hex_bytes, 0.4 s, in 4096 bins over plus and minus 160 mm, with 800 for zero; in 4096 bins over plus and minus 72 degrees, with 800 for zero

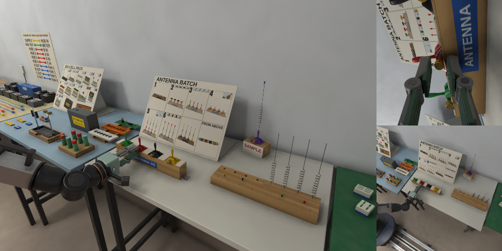R -212 416 703, 56 0 83, -13 99 9, 20. Base. Camera 476, -1 41 91, 100 2 0

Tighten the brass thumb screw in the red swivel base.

8008008007FF7FE3CFCBE800800800
